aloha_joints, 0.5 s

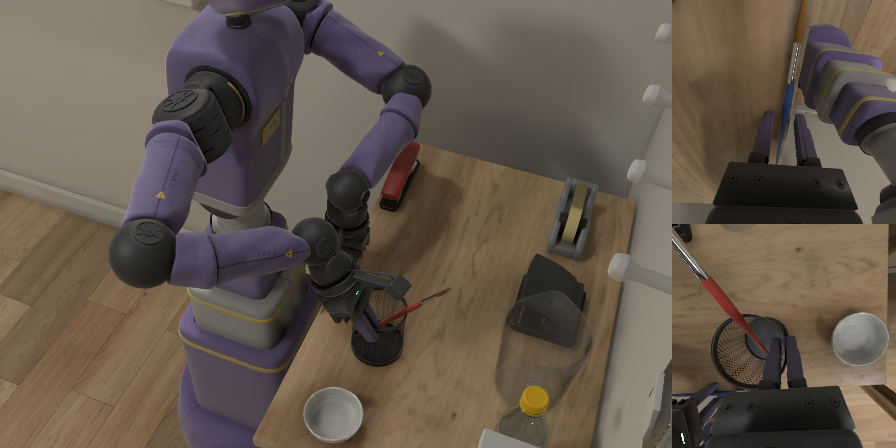R joints 113 79 -125 129 55 -58 61, 355 -251 90, 50 0 -87, 0 -100 0, 6. L joints 79 -2 -101 96 -107 81 11, 253 -92 12, 0 0 -100, -100 1 0, 24. Torso joints 371. Camera 534 -847 984, -25 63 -73, 93 38 1
[1.374, -0.034, -1.770, 1.683, -1.873, 1.415, 0.191, 0.35, 1.969, 1.387, -2.181, 2.253, 0.956, -1.005, 1.057, 0.09, 0.371]

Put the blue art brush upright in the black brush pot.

[1.375, -0.033, -1.770, 1.684, -1.870, 1.418, 0.191, 0.10, 1.969, 1.388, -2.180, 2.254, 0.954, -1.005, 1.058, 0.07, 0.371]
